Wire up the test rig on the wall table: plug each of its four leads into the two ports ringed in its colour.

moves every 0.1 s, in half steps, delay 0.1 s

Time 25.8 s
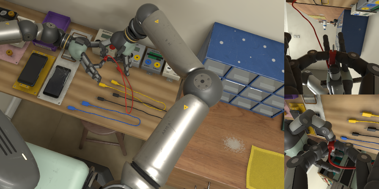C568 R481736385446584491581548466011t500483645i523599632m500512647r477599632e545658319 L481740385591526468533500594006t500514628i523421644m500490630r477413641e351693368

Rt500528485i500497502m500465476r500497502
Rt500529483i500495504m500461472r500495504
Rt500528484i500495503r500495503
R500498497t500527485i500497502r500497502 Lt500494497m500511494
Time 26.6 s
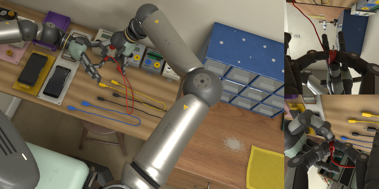C568 R481737385446584491581548466005t500487643i523586642m500510645r477586642e545658319 L480740385591527468533500594009t500515629i523421644m500489631r477413641e351693368

Lt500501499m500499499
Lt500505500i500498499m500495500r500499499
Lt500510501i500489494m500489500r500492494
Lt500511500i500483490m500488500r500489492
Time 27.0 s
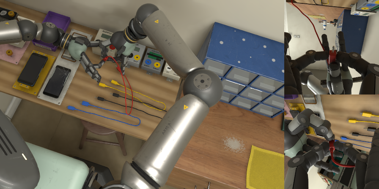C568 R481736385446584491581548466005t500488643i523585643m500511645r477585643e545658319 L480740385591526468533500594013t500517628i523421644m500487630r477413641e350693368

Lt500511500i500484490m500488500r500489492
Lt500511501i500487491m500489500r500492493
Lt500511506m500489504
Lt500511510i500495496m500489508r500497497
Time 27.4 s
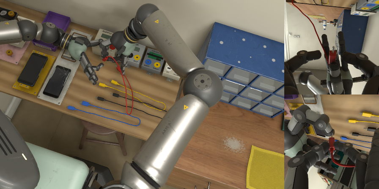C568 R481736385446584491581548466005t500488643i523585643m500511646r477585643e545658319 L480740385591526468533500594039t500529629i523403634m500473630r477400632e350693368

Lt500507507r500498498
hold
Li500499499
Rt500525486i500504497m500460471r500504497 Lr500498498
